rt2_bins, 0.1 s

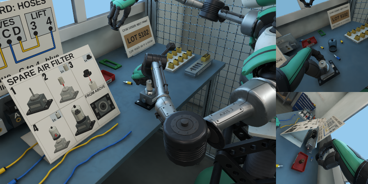R 687 -73 273, 30 22 -93, 32 89 32, 15, tips 14 31 124, 24 61 125, 6 62 125, -10 43 56, -22 42 51. L 473 53 93, -13 -37 -92, -93 37 -1, 23, tips 15 -27 125, 23 -64 126, 6 -66 125, -10 -42 56, -22 -42 51. Base. Camera 159 839 627, 35 -75 -56, -91 -42 -1

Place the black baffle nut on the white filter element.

0 114 136 120 121 130 150 254 128 129 128 128 128 128 128 128 128 128 128 128 128 128 128 129 131 140 129 126 127 179 128 130 128 128 126 128 128 126 128 128 128 129 128 128 128 128 128 128
